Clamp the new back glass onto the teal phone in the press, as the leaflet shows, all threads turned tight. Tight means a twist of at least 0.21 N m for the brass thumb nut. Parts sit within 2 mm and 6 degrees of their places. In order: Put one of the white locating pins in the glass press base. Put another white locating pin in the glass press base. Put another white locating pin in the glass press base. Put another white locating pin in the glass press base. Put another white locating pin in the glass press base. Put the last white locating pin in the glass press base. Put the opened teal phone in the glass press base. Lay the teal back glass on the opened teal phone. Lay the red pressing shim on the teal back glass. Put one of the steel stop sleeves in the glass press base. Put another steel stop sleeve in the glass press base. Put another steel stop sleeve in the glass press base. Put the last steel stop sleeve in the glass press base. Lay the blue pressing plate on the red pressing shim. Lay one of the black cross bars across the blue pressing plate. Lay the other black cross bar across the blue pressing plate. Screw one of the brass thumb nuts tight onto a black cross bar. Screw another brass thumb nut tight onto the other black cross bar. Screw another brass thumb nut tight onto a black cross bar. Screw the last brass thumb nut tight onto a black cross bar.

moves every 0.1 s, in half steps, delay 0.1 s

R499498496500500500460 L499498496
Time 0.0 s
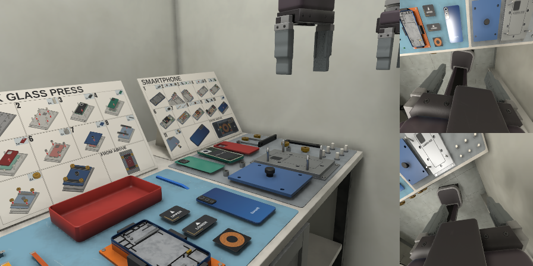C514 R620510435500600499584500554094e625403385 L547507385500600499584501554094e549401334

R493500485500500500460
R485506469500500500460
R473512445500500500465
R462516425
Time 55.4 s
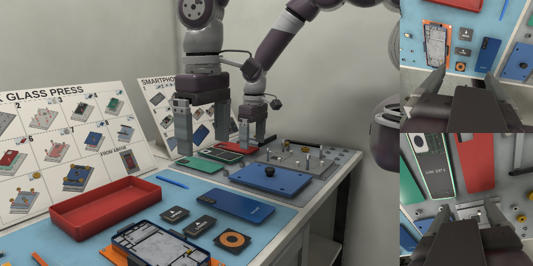C514 R536568470499600501569500572080e583460447 L500538376500600500566500575094e541426361

R410504516503506503500
R428508513504506505500
R448510509
R467512507501502504500
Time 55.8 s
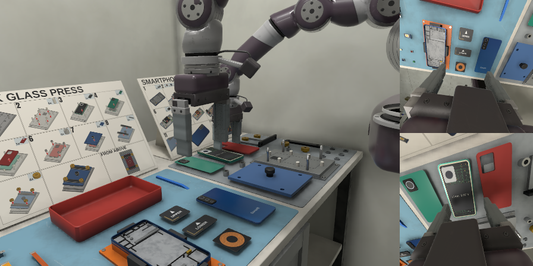C514 R518569473498600503573499569080e574472448 L500538376500600500566500575094e541425361

R483512504
R493510504
R498504501
R502502499
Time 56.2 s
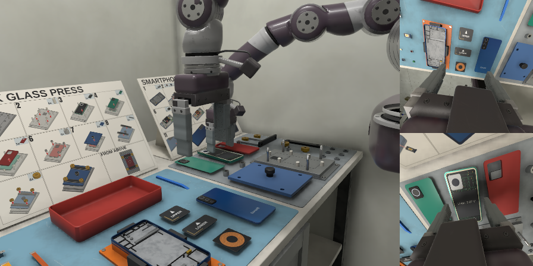C514 R514572474497600503573500568080e571479448 L500538376500600500566500575094e541425361

hold
hold
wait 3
R503504500
R504512502499502498500
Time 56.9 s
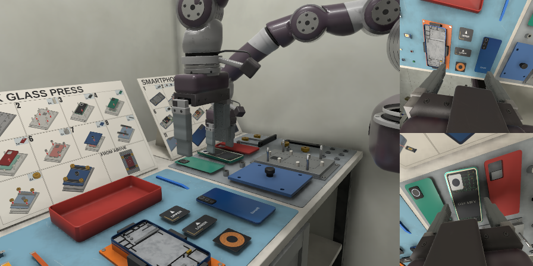C514 R514572474496600504573500568080e571479448 L500538376500600500566500575094e541426361

R504518502
R503518500
R502514499
R502510499
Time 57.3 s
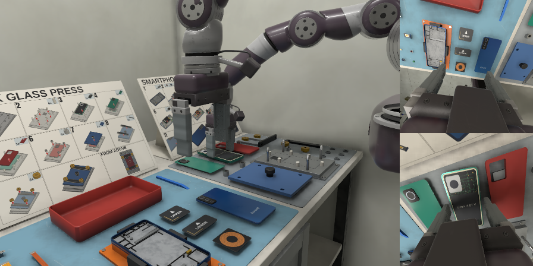C514 R514576474497600503574500568080e570482448 L500538376500600500566500575094e541425361

R503504500
hold
hold
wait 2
R503498500500500500486
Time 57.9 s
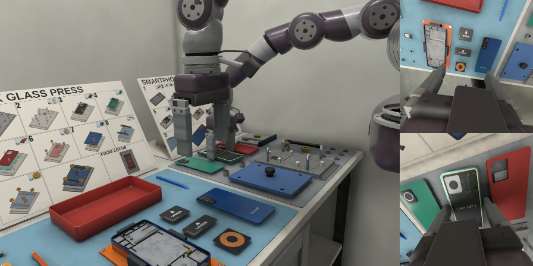C514 R514577474497600503574500568080e570483449 L500538376500600500566500575094e541425361

hold
hold
hold
R503496500500500500493
R504484499500500500504
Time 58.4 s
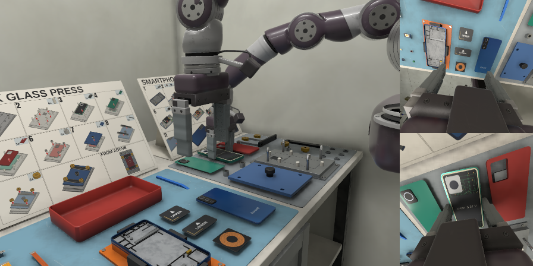C514 R514577474497600503573500568072e570483449 L500538376500600500566500575094e541425361

R507466496
R524450491500498500500
R546440483
R571444473500496500500
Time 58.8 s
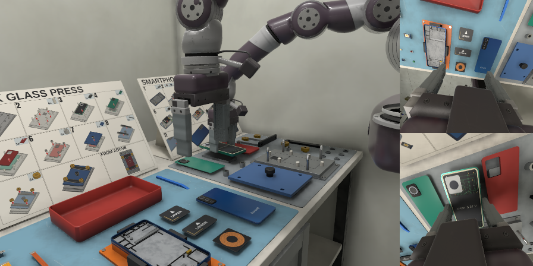C514 R517570473497600503573500568072e572477448 L500538376500600500566500575094e541425361

R590456465
R601470462499496498500
R602478461497494497500
R603488462499494496500
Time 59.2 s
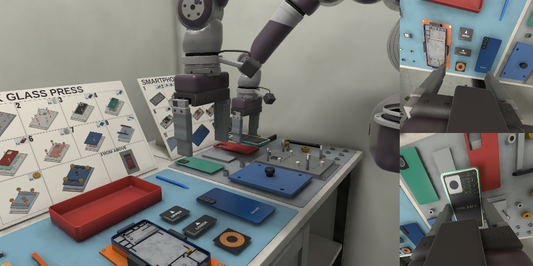C514 R535561466496600503571501571072e582457444 L500538376500600500566499575094e541426361

R603494462500494497500
R604502459499494498500
R601508462499496498500
R586516469499496498500
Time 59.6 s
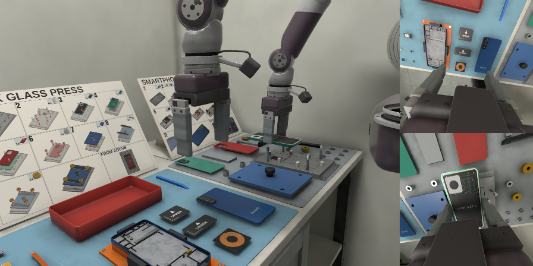C514 R556561458496600503567500574072e593446440 L500538376500600500566500575094e541426361

R568524476
R541530484
R519530492
R507522496
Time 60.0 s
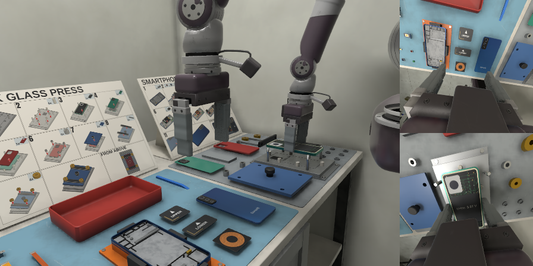C514 R568567453497600503566500575072e597445439 L500538376500600500566500575094e540426361

R502514499500498500500
hold
R504502499
hold
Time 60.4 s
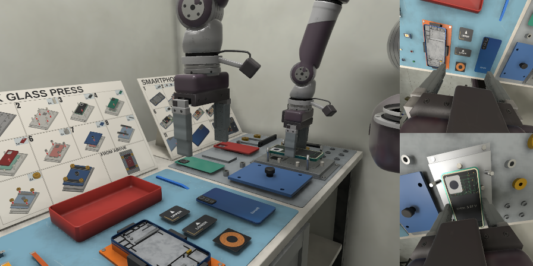C514 R568570453497600502566500576072e595448440 L500538376500600500566500575094e541426361

hold
R500498500
hold
hold
hold
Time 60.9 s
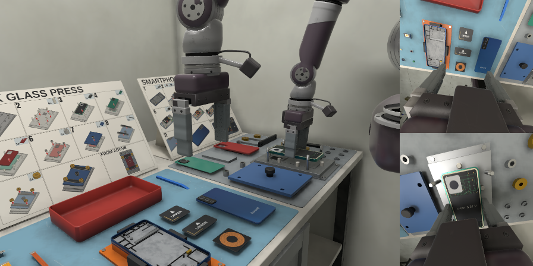C514 R568570453497600502566500575072e595448440 L500538376500600500566500575094e541426361

R503502500
R501506502500502500500
R501506502
R501504502
R503504500501500502500
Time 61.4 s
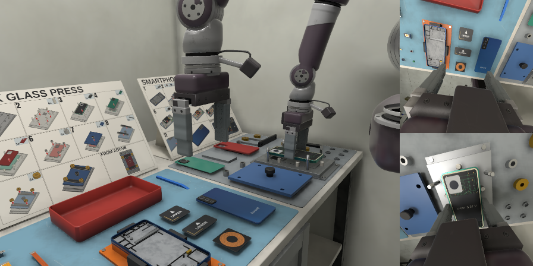C514 R568571453497600502566500575072e594449440 L500538376500600500566500575094e541426361

R502504499
R502510499
R503514500
R503512500
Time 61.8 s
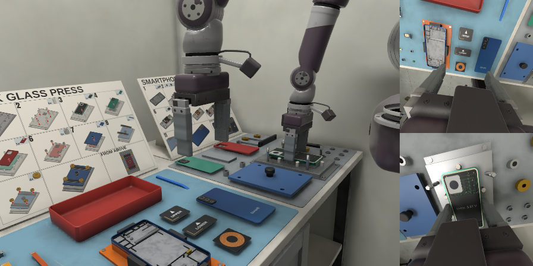C514 R568573453497600503566500575072e593450441 L500538376500600500566500575094e541426361

R502506499
hold
hold
R503500500500500500516 L501504520500500500494
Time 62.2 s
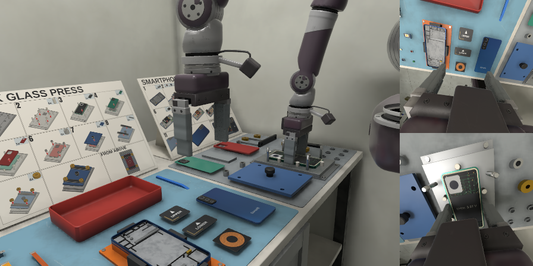C514 R568575453497600503566500575072e593452441 L500538377500600500566500575094e541426361

R503496500 L500510544
R504478507 L499516571
R505458516 L498520589
R513446544 L500524601
